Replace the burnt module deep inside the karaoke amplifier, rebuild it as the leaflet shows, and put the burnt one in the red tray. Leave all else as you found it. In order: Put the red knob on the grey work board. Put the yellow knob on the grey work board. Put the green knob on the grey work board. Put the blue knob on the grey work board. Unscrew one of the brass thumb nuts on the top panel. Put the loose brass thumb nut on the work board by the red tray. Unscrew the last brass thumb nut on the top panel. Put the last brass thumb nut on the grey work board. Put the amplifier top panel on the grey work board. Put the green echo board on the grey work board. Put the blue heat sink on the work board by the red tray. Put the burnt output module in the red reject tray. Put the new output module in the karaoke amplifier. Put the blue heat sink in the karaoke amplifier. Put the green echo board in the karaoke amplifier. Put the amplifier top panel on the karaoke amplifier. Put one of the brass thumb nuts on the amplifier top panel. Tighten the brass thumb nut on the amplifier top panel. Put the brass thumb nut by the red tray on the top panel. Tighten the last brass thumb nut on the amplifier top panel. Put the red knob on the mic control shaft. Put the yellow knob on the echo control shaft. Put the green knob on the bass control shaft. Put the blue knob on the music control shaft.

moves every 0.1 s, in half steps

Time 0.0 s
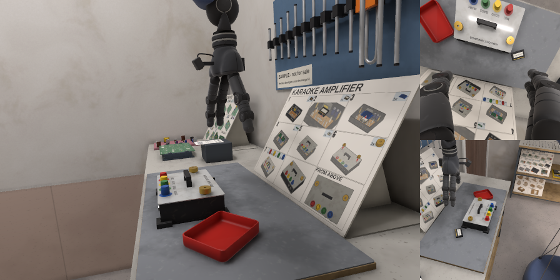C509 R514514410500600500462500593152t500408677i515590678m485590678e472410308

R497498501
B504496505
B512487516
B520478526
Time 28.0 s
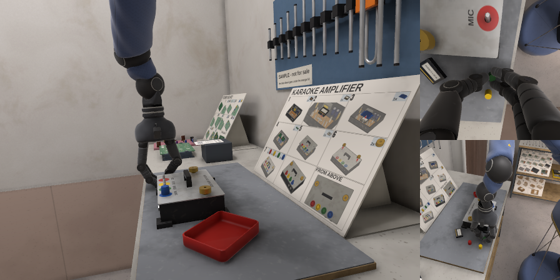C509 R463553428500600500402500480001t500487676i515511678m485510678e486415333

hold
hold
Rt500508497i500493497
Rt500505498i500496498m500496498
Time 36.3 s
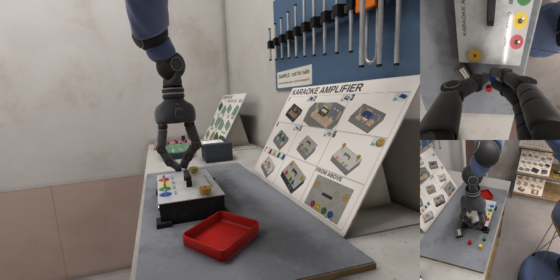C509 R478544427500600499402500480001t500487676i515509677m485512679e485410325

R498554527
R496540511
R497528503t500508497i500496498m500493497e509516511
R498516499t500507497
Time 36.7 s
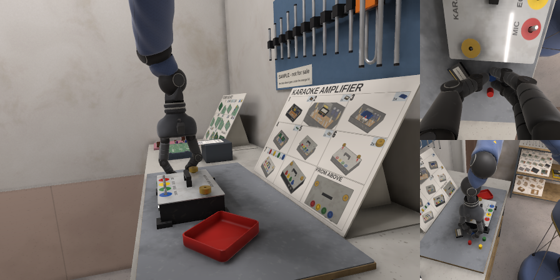C509 R478552429500600500402500480001t500487676i515508677m485512679e488416331

R498510499t500506497i500497498m500494497
Ri500497499
hold
R497498501
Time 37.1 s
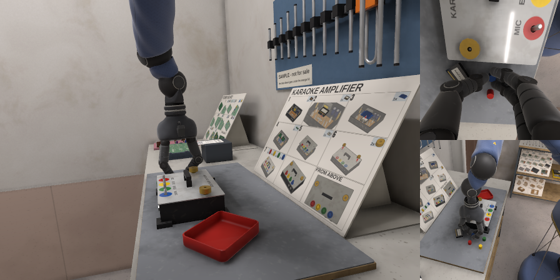C509 R478553429500600500402500480001t500487676i515509677m485513678e488417331

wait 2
R497500501
hold
R498500499
Rt500508497i500495498m500492497
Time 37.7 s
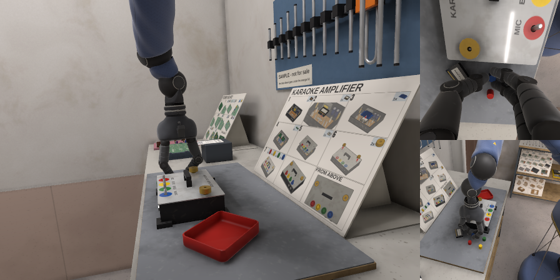C509 R478553429500600500402500480001t500487676i515509677m485513678e488417331

Rt500509497
Ri500494498m500491497
Rt500509496i500495498
Rt500505498i500498499m500495498
R497502501t500498499i500505500m500502499
Rt500493500i500510501m500506500
Rt500492500i500510501m500506500
Rt500494501i500510502m500506501
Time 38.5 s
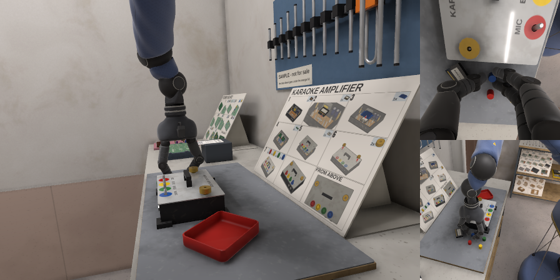C509 R478554429500600500402500480013t500482676i515516678m485517678e489417331

Ri500505500
Ri500502500m500502500
hold
Ri500499500m500499500
Rm500499500
R498500499
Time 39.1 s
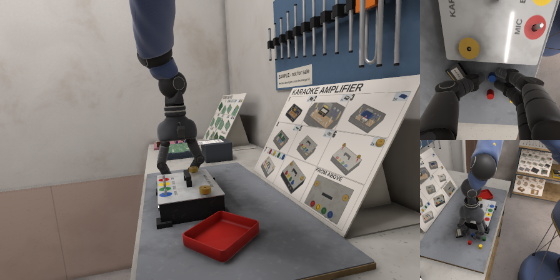C509 R478554429500600500402500480018t500479676i515520678m485519678e489417331

R498498499
R498490499
R497478501500502500500t500495500i500504500m500505500
R498460499500514500500i500505500
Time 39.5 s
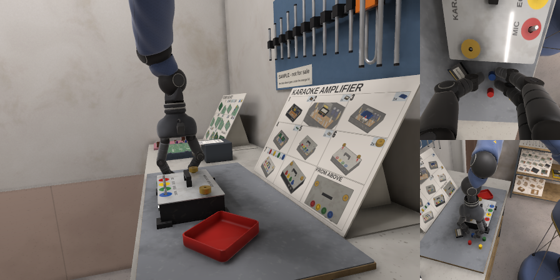C509 R478551429500600500402500482022t500477677i515521678m485521678e488416330

R500446494500528500500i500504500
R505436478500550500500e497482463
R510436463498568499500e501484450
R516444450497578501500e511494438
